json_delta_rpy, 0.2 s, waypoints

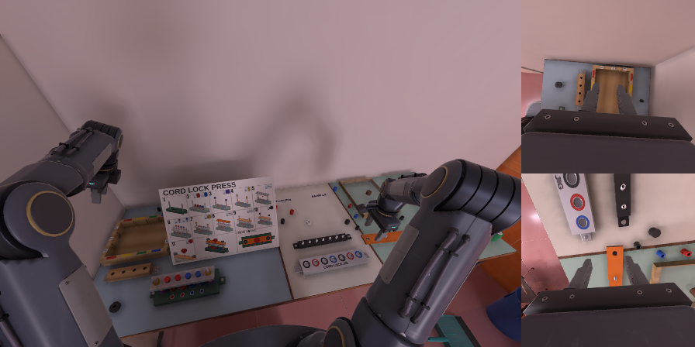R 389 -522 97, -1 -6 -100, 100 -4 -1, 56. L 550 409 305, 0 47 -88, 100 0 0, 30. Base. Camera 57 -16 735, 76 -14 -64, -18 -98 0

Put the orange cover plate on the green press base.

{"right": {"position": {"x": 4.3, "y": -54.9, "z": -14.7}, "rotation": {"roll": 2.0, "pitch": -0.3, "yaw": -1.5}}, "left": {"position": {"x": 0.1, "y": -0.2, "z": 0.0}}}
